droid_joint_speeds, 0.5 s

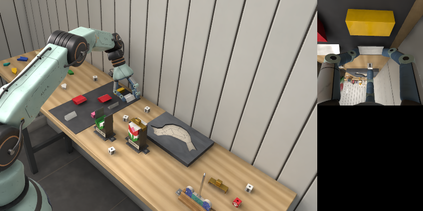R joints -23 61 48 -32 79 64, 605 142 28, 0 -52 -86, 86 -43 26, 61, tips 0 -34 147, 31 19 148, -39 23 147. Torso joints 275. Base. Camera -158 -640 820, 62 50 -61, 67 -74 8

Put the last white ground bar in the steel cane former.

[0.01, -0.34, 0.46, 0.03, -0.15, 0.05, 0.67, 0.000, 0.000, 0.000, 0.000, 0.000, 0.000, 0.000, 0.000, 0.000, 0.000, 0.000, 0.000, 0.000]
